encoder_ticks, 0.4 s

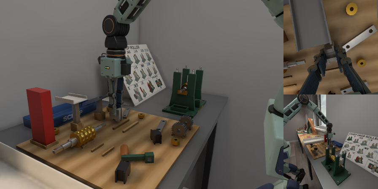R joints -6 39 -9 95 9 46 -8, 560 -2 60, 0 1 -100, 2 -100 -1, 22. Torso joints 326. Base. Camera 150 548 312, 47 -84 -28, -87 -49 3
1980,2496,1946,3128,2148,2575,1954,22,326,0,0,2048

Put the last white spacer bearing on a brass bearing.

1978,2469,1942,3118,2142,2613,1959,13,326,0,0,2048
